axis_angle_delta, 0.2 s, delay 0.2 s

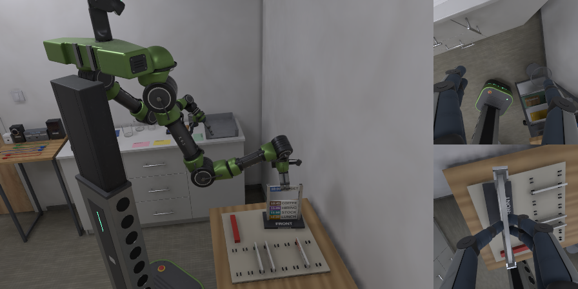R 448 -547 1019, -4 -17 -98, -80 -59 14, 3, tips 0 -10 145, 12 10 146, -12 10 146. L 715 221 972, 7 -1 -100, 39 -92 3, 126, tips 0 75 145, 12 -74 147, -12 -74 147. Base. Camera -591 -1088 1870, 65 59 -47, 64 -76 -6

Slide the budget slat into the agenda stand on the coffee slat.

right position: -0.1 0.0 -5.4; rotation: 0.79 0.61 0.03 0.5; gripper: 0.0; thumb: 0.0 1.4 -0.6; index: 0.0 -1.2 -0.5; middle: 0.0 -1.1 -0.5
left position: 0.0 0.0 0.0
base: 0.0 0.0 0.0
